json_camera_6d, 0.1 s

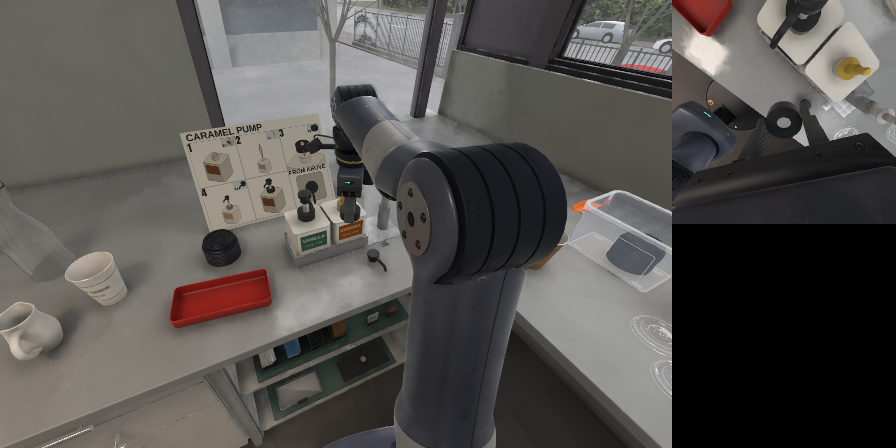R 32 -32 638, 0 76 65, 13 -65 75, 46. Base. Head -10 40. Camera 590, 0 -77 -64
{"arm": {"position": [0.032, -0.032, 0.638], "rotation": [-0.991, -0.085, 0.099, 0.130, -0.647, 0.751], "gripper": 0.046}, "base": [0.000, 0.000, 0.000], "head": [-0.174, 0.699]}

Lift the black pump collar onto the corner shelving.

{"arm": {"position": [0.034, 0.001, 0.636], "rotation": [-0.958, -0.185, 0.221, 0.288, -0.621, 0.729], "gripper": 0.037}, "base": [0.000, 0.000, 0.000], "head": [-0.174, 0.699]}
